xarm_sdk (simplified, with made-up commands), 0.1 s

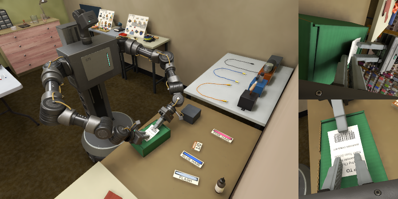R 637 -82 86, 7 77 -64, 100 -8 0, 24. L 645 -2 92, -8 -88 -47, -4 -47 88, 5. Base. Camera 1142 -508 867, -57 54 -62, 71 70 -5
right.set_servo_cartesian([637.4, -82.0, 85.8, 179.8, -50.5, 85.3])
right.set_gripper_position(186)
left.set_servo_cartesian([645.1, -2.3, 91.6, 118.3, -0.1, -5.2])
left.set_gripper_position(40)
base.move(0.0, 0.0, 0.0)

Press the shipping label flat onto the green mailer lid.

right.set_servo_cartesian([637.3, -83.1, 79.6, 180.4, -50.0, 84.7])
right.set_gripper_position(187)
left.set_servo_cartesian([645.5, -2.3, 90.8, 118.1, 0.0, -5.2])
left.set_gripper_position(110)
base.move(0.1, 0.0, 0.0)
